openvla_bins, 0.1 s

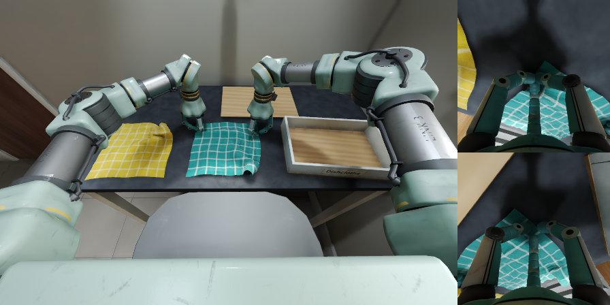R 118 -90 685, 2 64 77, 32 72 -61, 15, tips 0 -14 144, 14 7 145, -14 8 145. L -137 -100 693, -3 64 77, 42 -69 59, 0, tips 0 10 142, 6 -1 141, -5 -1 141. Base. Camera 1279, 0 -58 -81

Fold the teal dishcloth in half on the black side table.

128 128 128 128 128 128 44 128 127 128 128 128 128 128 128 128 128 128 128 128 128 128 37 128 133 131 136 124 132 120 124 132 128 128 128
